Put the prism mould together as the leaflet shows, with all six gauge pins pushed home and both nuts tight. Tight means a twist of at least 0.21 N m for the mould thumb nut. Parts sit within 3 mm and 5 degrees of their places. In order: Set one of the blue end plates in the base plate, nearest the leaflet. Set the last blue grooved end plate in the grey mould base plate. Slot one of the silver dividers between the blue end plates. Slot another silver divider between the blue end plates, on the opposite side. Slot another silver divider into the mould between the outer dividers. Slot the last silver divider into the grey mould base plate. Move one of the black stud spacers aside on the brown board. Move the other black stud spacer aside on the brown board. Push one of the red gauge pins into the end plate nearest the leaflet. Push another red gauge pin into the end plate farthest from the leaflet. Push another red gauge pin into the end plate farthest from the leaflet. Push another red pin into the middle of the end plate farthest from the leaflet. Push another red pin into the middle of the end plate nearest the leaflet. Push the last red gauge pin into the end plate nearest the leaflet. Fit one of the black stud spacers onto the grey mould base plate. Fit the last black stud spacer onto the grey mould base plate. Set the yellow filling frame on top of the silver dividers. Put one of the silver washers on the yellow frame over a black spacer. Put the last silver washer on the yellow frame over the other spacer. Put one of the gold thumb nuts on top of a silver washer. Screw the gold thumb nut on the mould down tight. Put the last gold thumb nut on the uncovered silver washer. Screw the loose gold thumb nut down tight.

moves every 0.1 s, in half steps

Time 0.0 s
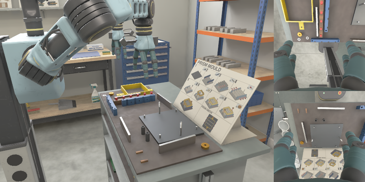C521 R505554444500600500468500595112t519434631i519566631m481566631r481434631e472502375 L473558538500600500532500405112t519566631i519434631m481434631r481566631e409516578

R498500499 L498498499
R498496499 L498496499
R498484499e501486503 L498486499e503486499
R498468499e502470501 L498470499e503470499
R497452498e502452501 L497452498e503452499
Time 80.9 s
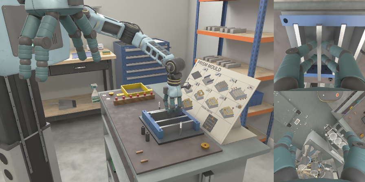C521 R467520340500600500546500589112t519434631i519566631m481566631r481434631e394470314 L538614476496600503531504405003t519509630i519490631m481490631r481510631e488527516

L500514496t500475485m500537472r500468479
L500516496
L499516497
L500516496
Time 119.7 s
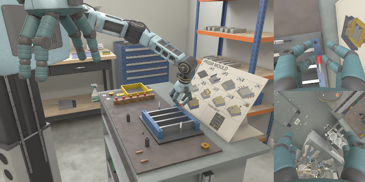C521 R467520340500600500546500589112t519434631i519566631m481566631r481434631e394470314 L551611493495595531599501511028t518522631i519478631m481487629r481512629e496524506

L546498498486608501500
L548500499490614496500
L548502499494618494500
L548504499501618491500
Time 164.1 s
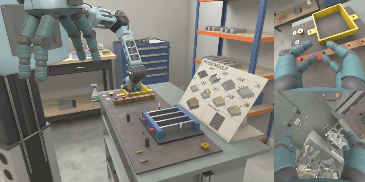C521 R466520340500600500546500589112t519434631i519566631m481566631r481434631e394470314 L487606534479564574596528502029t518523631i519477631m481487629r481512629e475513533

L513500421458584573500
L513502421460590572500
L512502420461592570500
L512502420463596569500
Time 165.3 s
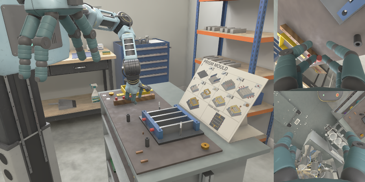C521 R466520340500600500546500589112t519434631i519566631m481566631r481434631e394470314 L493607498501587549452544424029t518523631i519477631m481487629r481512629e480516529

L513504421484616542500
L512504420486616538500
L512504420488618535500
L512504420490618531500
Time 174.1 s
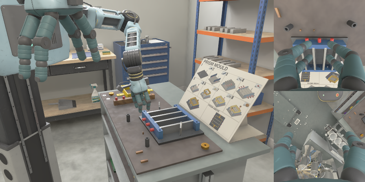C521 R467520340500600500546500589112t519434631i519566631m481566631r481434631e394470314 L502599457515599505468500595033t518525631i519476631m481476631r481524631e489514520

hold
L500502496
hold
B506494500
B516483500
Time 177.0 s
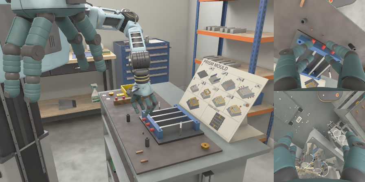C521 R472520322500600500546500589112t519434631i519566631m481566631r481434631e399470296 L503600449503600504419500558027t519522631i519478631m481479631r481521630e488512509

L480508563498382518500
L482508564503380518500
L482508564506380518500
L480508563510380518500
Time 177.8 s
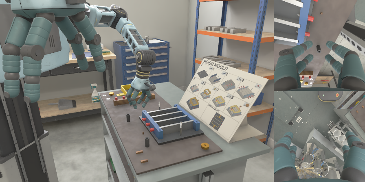C521 R472520322500600500546500589112t519434631i519566631m481566631r481434631e399470296 L496602471479598502425485436029t518523631i519477631m481477631r481522631e474507519

L480508563528384520500e452488525
L481508561531384519500e454490521
L480508563534386521500
L480508563537388520500
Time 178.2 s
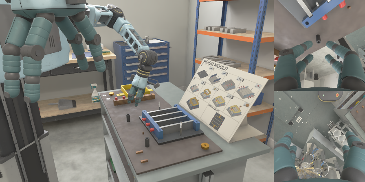C521 R472520322500600500546500589112t519434631i519566631m481566631r481434631e399470296 L492603481468595501479494402029t518523631i519477631m481477631r481522631e469506522

L480506563541390521500
L480508563546390521500
L480508563547392522500
L480508563550392521500
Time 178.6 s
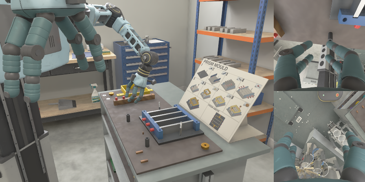C521 R472520322500600500546500589112t519434631i519566631m481566631r481434631e399470296 L489604492457590499538518409029t518523631i519477631m481477631r481522631e466505523

L480508563555394522500e487496506
L480506563558396524500e492500505
L480508563561398523500e496502502
L480506563564400523500e502502501
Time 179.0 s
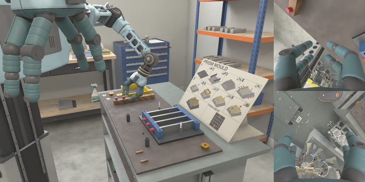C521 R472520322500600500546500589112t519434631i519566631m481566631r481434631e399470296 L485604502446584498575547454029t518523631i519477631m481477631r481522631e466505523

L480508563565402524500e505502496
L480508563570404524500e510504495
L480508563571408525500e512508491
L480508563576410526500
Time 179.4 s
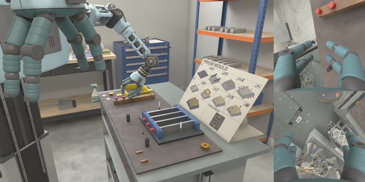C521 R472520322500600500546500589112t519434631i519566631m481566631r481434631e399470296 L482605513436577497575563517029t518523631i519477631m481477631r481522631e467505523

L480506563579412525500
L480508563581414524500
L477506564583416525500
L478508562586420525500
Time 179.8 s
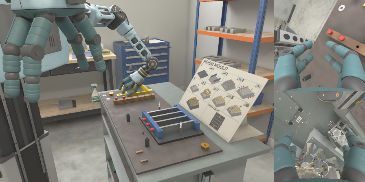C521 R472520322500600500546500589112t519434631i519566631m481566631r481434631e399470296 L478606524427569496544551574029t518523631i519477631m481477631r481522631e471507521

L478508562588422526500
L479510557586428525500
L483514551578436522500
L487522537562452517500
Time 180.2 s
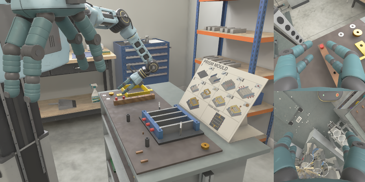C521 R472520322500600500546500589112t519434631i519566631m481566631r481434631e399470296 L474608534420560495504514599029t518523631i519477631m481477631r481522631e477512518

L491528523542468512500
L494522510525484506500
hold
L498504496
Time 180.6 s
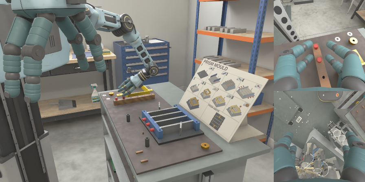C521 R472520322500600500546500589112t519434631i519566631m481566631r481434631e399470296 L474611536418557495494500600029t518523631i519477631m481477631r481522631e481517514

hold
hold
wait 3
L497496493
hold
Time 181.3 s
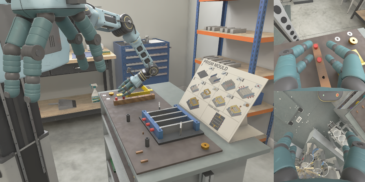C521 R472520322500600500546500589112t519434631i519566631m481566631r481434631e399470296 L474612536418558495494500600029t518523631i519477631m481477631r481522631e481517514

hold
hold
hold
L500508496499500502500
L500518496
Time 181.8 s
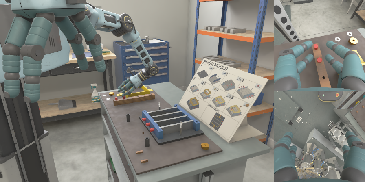C521 R472520322500600500546500589112t519434631i519566631m481566631r481434631e399470296 L473612536418558495494500600029t518523631i519477631m481477631r481522631e481517514

L499528494
L499528494
L497520493
hold
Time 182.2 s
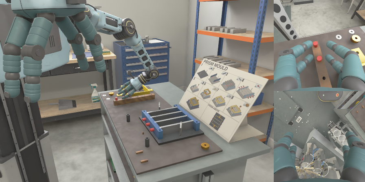C521 R472520322500600500546500589112t519434631i519566631m481566631r481434631e399470296 L474616536418557495494501600029t518523631i519477631m481477631r481522631e483522511

hold
hold
L499498494
hold
hold
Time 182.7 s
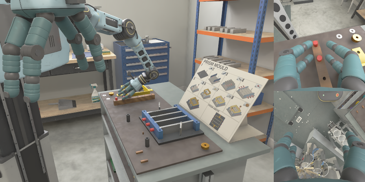C521 R472520322500600500546500589112t519434631i519566631m481566631r481434631e399470296 L474617536418557495494500600029t518523631i519477631m481477631r481522631e483522511

hold
hold
Lm500508500r500492500
Lm500513497r500487497
Lm500513496r500487496
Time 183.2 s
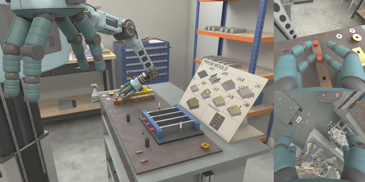C521 R472520322500600500546500589112t519434631i519566631m481566631r481434631e399470296 L474617536418557495494500600029t518523631i519477631m481486630r481514630e483522510

Lm500513496r500487496
Lm500512495r500487495
Lm500513494r500486494
Lm500513494
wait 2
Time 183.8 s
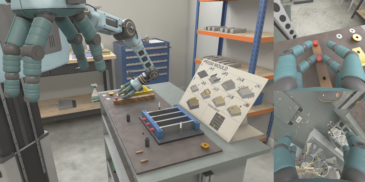C521 R472520322500600500546500589112t519434631i519566631m481566631r481434631e399470296 L474617536418557495494500600029t518523631i519477631m481487629r481512629e483522510

L499478494
L499458494
L501436494
L506426490497500498500
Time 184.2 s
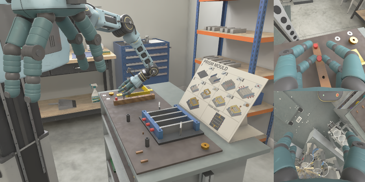C521 R472520322500600500546500589112t519434631i519566631m481566631r481434631e399470296 L474611536418558495494500600029t518523631i519477631m481487629r481512629e481517514

L528424470486506489500
L554428451473510479500
L582444428459516468500
L599462415451520461500
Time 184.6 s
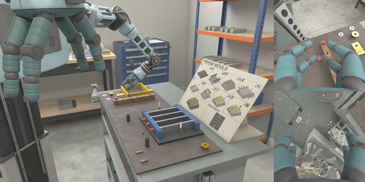C521 R471520322500600500546500589112t519434631i519566631m481566631r481434631e399470296 L481601531424565492499512599029t518523631i519477631m481488629r481512629e473508520

L610480406447526456500
L614490403448528451500
L615496401450532448500
L615498401454534446500
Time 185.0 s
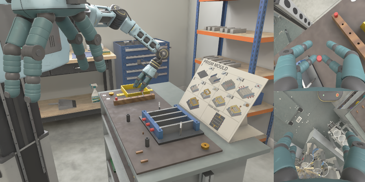C521 R472520322500600500546500589112t519434631i519566631m481566631r481434631e399470296 L501599515443580481524538589029t518523631i519477631m481488629r481512629e473507520

L615498401457534443500
L615498401460536443500
L616498400464538440500
L617500401467540440500
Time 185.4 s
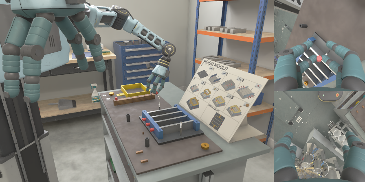C521 R472520322500600500546500589112t519434631i519566631m481566631r481434631e399470296 L519599500465589472553544573029t518523631i519477631m481488629r481512629e475508519

L616500400472540438500
L616500400475540438500
L616502400479540435500
L615508401484540434500
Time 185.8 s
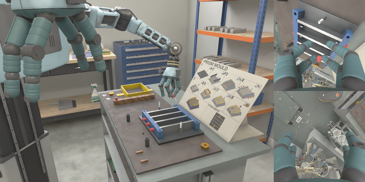C521 R472520322500600500546500589112t519434631i519566631m481566631r481434631e399470296 L538599485488593465580530552029t518523631i519477631m481488629r481512629e480509516

L610526406489540434500
L601548412491536438500
L578572431494528452500e541532460
L553584453497518467500e537538459
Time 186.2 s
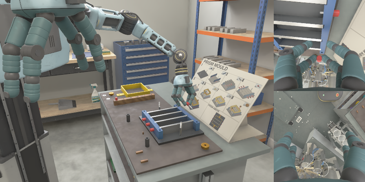C521 R472520322500600500546500589112t519434631i519566631m481566631r481434631e399470296 L553604473508592461593508536029t518523631i519478631m481488629r481512629e487513510

L530578474e525534466
L513562487e517526475
L504546493e509520485
L500536496
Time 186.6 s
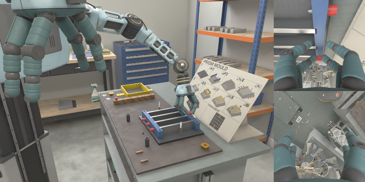C521 R472520322500600500546500589112t519434631i519566631m481566631r481434631e399470296 L557616470513591460595501532029t518523631i519477631m481488629r481512629e492518504

L498524496501500498500
hold
hold
hold
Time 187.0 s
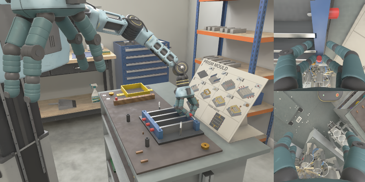C521 R472520322500600500546500589112t519434631i519566631m481566631r481434631e399470296 L556618470513591460595500532029t518523631i519477631m481488629r481512629e492519503

L500502496
hold
hold
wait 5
Lm500507497r500493497
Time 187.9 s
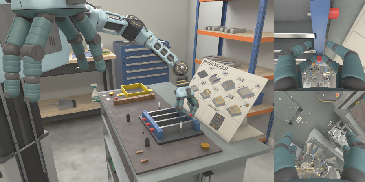C521 R472520322500600500546500589112t519434631i519566631m481566631r481434631e399470296 L557618470513591460595500532029t518523631i519477631m481488629r481512629e492519503

Lm500499500r500500501
Lt500502500i500498500m500498500r500502500
Lt500503500i500497500m500497500r500503500
Lt500501500i500498500
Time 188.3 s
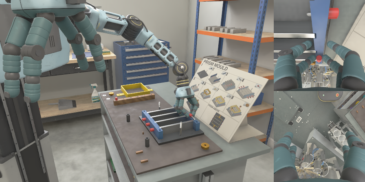C521 R472520322500600500546500589112t519434631i519566631m481566631r481434631e399470296 L557618470513591460595500532033t518525631i519476631m481485629r481515630e492519503

hold
Lm500494501r500507501
Lm500493501r500508501
L499502494503500502500m500493501r500507501
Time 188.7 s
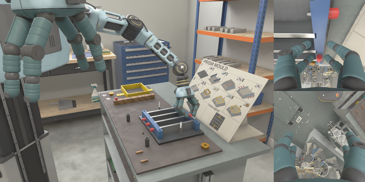C521 R472520322500600500546500589112t519434631i519566631m481566631r481434631e399470296 L557618470513591460595500532033t518524631i519475631m481479630r481521630e492519503

L499500494511500505500m500496501
L500498493524500507500
L501494491535500512500
L502492489546500517500
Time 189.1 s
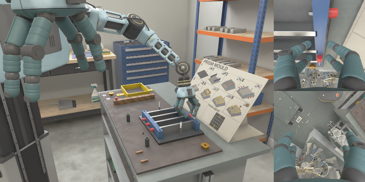C521 R472520322500600500546500589112t519434631i519566631m481566631r481434631e399470296 L556618470509595471595500532033t518524631i519475631m481476631r481523631e494518501

L503490488554500519500m500499500r500501500
L503490488561500519500
L503488488563500520500
L505488489561500519500
